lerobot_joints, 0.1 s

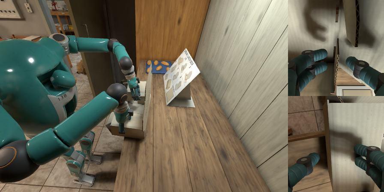R joints 70 46 -50 92 84 -91 -33, 489 -118 100, 0 23 -97, 2 97 23, 55, tips 0 -35 146, 12 36 147, -12 38 147. L joints 76 50 -66 102 67 -83 -24, 514 139 71, 29 0 -96, 2 100 1, 29, tips 0 24 145, 12 -21 146, -12 -21 147. Torso joints 487. Base. Camera 614 -509 599, -8 78 -62, 99 11 2
{"right_j1.pos": 70.4, "right_j2.pos": 46.4, "right_j3.pos": -49.6, "right_j4.pos": 92.5, "right_j5.pos": 84.2, "right_j6.pos": -91.2, "right_j7.pos": -33.1, "right_grip.pos": 43, "right_thumb_x.pos": 0.0, "right_thumb_y.pos": -35.2, "right_thumb_z.pos": 145.7, "right_index_x.pos": 11.5, "right_index_y.pos": 35.7, "right_index_z.pos": 147.0, "right_middle_x.pos": -11.5, "right_middle_y.pos": 37.7, "right_middle_z.pos": 147.0, "left_j1.pos": 76.5, "left_j2.pos": 50.0, "left_j3.pos": -66.5, "left_j4.pos": 101.6, "left_j5.pos": 67.1, "left_j6.pos": -82.8, "left_j7.pos": -23.6, "left_grip.pos": 23, "left_thumb_x.pos": 0.0, "left_thumb_y.pos": 24.5, "left_thumb_z.pos": 145.2, "left_index_x.pos": 11.5, "left_index_y.pos": -21.4, "left_index_z.pos": 146.0, "left_middle_x.pos": -11.5, "left_middle_y.pos": -21.2, "left_middle_z.pos": 146.5, "t1.pos": 486.8, "forward.pos": 0.0, "left.pos": 0.0, "turn_left.pos": 0.0}

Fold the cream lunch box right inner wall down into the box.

{"right_j1.pos": 70.3, "right_j2.pos": 46.2, "right_j3.pos": -50.0, "right_j4.pos": 92.2, "right_j5.pos": 83.9, "right_j6.pos": -91.2, "right_j7.pos": -33.1, "right_grip.pos": 45, "right_thumb_x.pos": 0.0, "right_thumb_y.pos": -35.1, "right_thumb_z.pos": 146.1, "right_index_x.pos": 11.5, "right_index_y.pos": 36.2, "right_index_z.pos": 147.2, "right_middle_x.pos": -11.5, "right_middle_y.pos": 38.7, "right_middle_z.pos": 147.9, "left_j1.pos": 74.9, "left_j2.pos": 53.8, "left_j3.pos": -66.1, "left_j4.pos": 110.4, "left_j5.pos": 63.5, "left_j6.pos": -82.6, "left_j7.pos": -18.9, "left_grip.pos": 23, "left_thumb_x.pos": 0.0, "left_thumb_y.pos": 23.8, "left_thumb_z.pos": 145.2, "left_index_x.pos": 11.5, "left_index_y.pos": -22.5, "left_index_z.pos": 146.0, "left_middle_x.pos": -11.5, "left_middle_y.pos": -23.1, "left_middle_z.pos": 146.0, "t1.pos": 486.7, "forward.pos": -0.1, "left.pos": 0.0, "turn_left.pos": 0.0}
